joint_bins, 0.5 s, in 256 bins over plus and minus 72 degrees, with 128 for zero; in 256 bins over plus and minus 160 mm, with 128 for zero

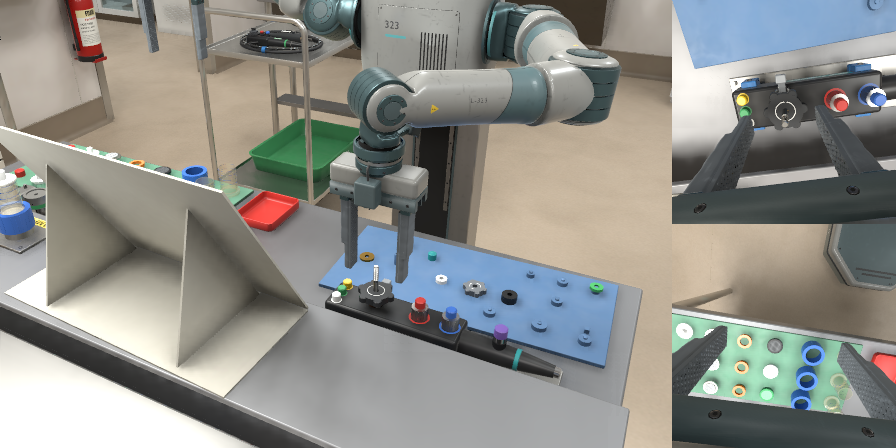R joints 23 114 -3 123 -60 95 -151, 344 -496 1130, 0 0 -100, 0 100 0, 128. L joints 95 24 -87 68 93 -96 43, 738 168 984, -1 0 -100, 2 100 0, 72. Torso joints 661. Base. Camera 1447 462 1520, -76 -39 -52, -45 89 -1

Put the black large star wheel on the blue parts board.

128 128 128 128 128 128 128 255 124 128 127 128 126 131 128 143 128 128 128 128
